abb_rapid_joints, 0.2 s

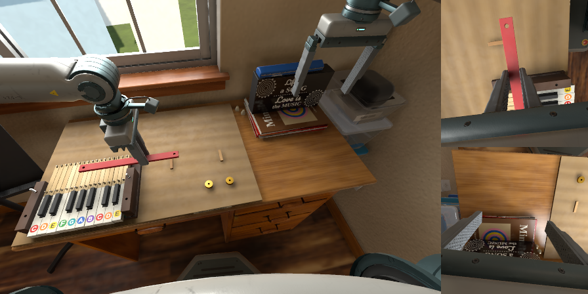R joints 109 55 -88 112 -73 102 -121, 527 -310 281, 0 0 -100, 0 100 0, 128. L joints 98 47 -99 131 -88 84 0, 456 196 122, 0 -1 -100, -99 -10 0, 21. Torso joints 650. Base. Camera 130 -7 577, 61 -5 -79, -8 -100 0
T_ROB_R: MoveAbsJ [108.8,55.3,-88.1,112.1,-73.3,101.8,-121.2], vmax, fine, tool0;
T_ROB_R: g_MoveTo 128.0;
T_ROB_L: MoveAbsJ [98.1,46.7,-98.6,131.5,-88.0,83.8,0.2], vmax, fine, tool0;
T_ROB_L: g_MoveTo 21.0;
Set_torso [649.6];
Set_base [0.0,0.0,0.0];

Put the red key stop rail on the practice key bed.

T_ROB_R: MoveAbsJ [108.9,55.3,-88.1,112.1,-73.3,101.9,-121.2], vmax, fine, tool0;
T_ROB_L: MoveAbsJ [98.7,57.4,-99.1,135.1,-88.0,85.2,-6.9], vmax, fine, tool0;
T_ROB_L: g_MoveTo 12.3;
